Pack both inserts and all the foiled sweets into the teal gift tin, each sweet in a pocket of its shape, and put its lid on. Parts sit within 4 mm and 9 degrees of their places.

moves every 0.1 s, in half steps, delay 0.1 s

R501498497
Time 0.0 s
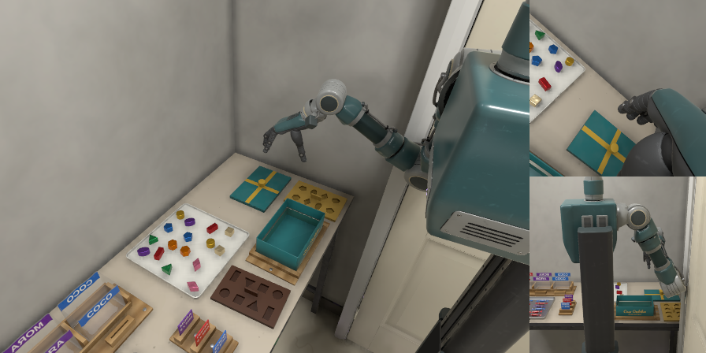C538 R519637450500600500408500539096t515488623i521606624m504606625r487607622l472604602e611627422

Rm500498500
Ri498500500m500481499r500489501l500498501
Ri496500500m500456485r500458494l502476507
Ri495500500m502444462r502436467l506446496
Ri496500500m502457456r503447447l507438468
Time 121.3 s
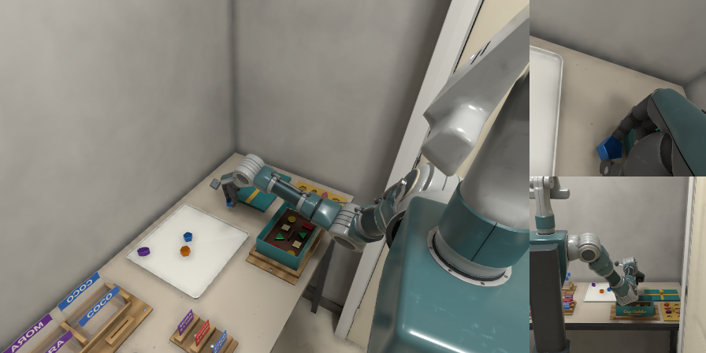C538 R482691459499600500454500589013t515527625i515564626m506545565r490542559l478541553e563653392

R603496547500544500500e545498504
R606498548502544499500e540498502
R606498548501542497500
R604496549499542498500
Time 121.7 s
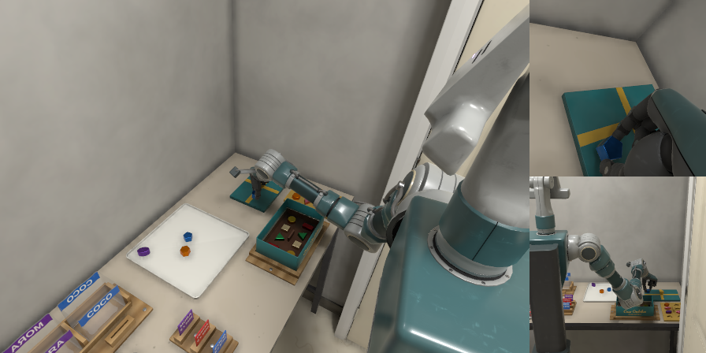C538 R500690468499600500480499598013t515527625i515564626m506545565r490542559l478541553e571653393

R604496549500542500500
R604498549502544499500
R606498548501544497500
R599500546499542498500
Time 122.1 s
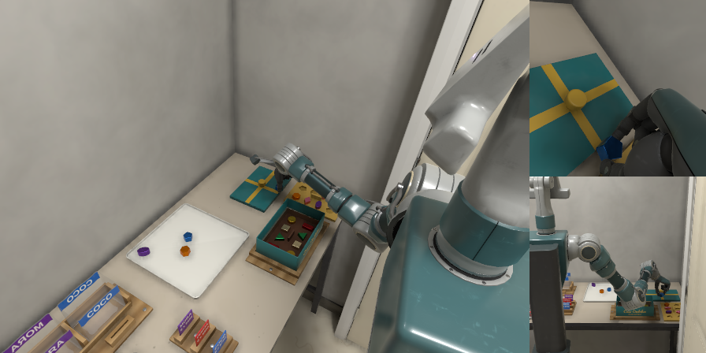C538 R524690480500600501514499599013t515527625i515564626m506545565r490542559l478541553e577652393

R589502541500542500500
R574506533502542499500
R558510524502542499500
R536514514502530499500
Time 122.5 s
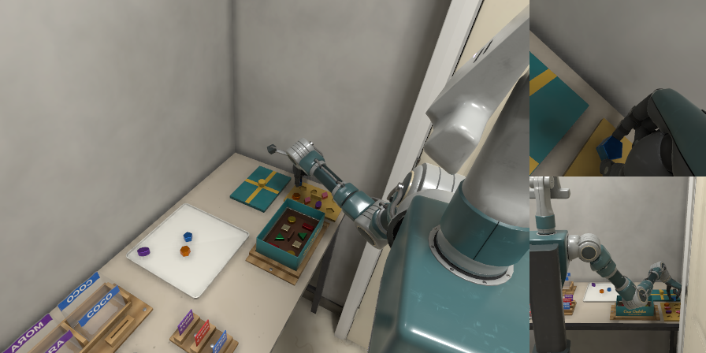C538 R540692488500600501542500591013t515527625i515564626m506545565r490542559l478541553e577651395

R516514505500518500500
R504508501
R501502497
R501500496501500497500
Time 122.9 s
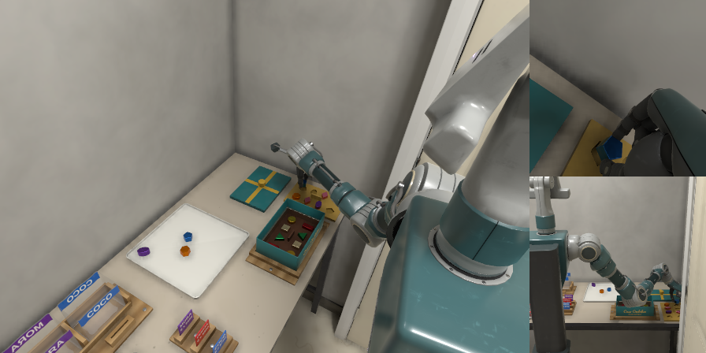C538 R542694489499600500550500587013t515527625i515564626m506545565r490542559l478541553e575651395

hold
hold
R502504499500498500500
R504510499499496503500
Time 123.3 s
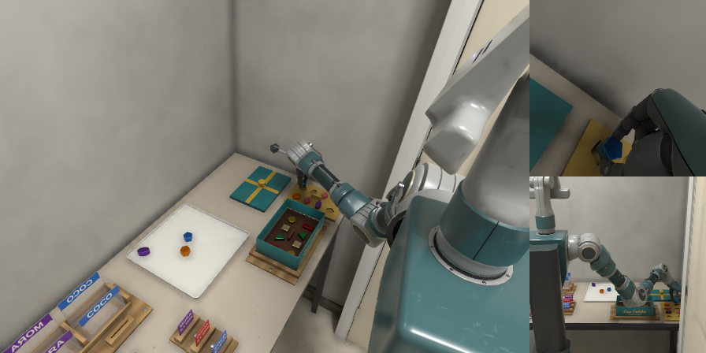C538 R542694489500600501550499587013t515527625i515564626m506545565r490542559l478541553e575651395

R503516497
R503518497500498500500
R501514496
R499504498
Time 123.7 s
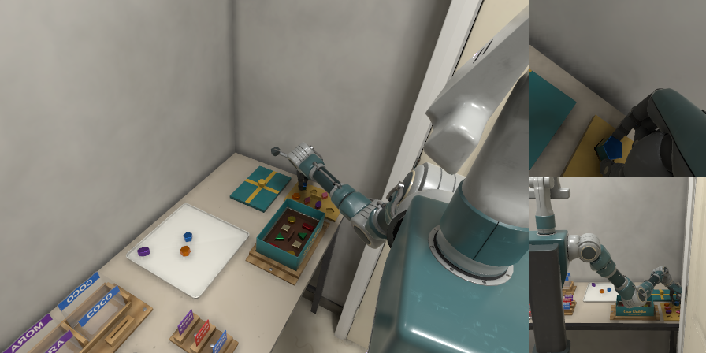C538 R542698489500600500548500588013t515527625i515564626m506545565r490542559l478541553e575651395

hold
hold
R501500497t501506499i501495499
R501502497t500502500i500498500
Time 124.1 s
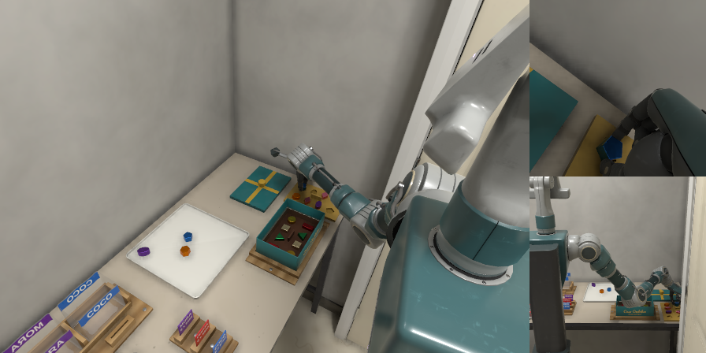C538 R542698489500600500548500588013t515527625i515564626m506545565r490542559l478541553e575651395

Rt500499500i500501500
Rt500498500i500501500
Rt500498500i500502500
R499494496t500498500i500502500
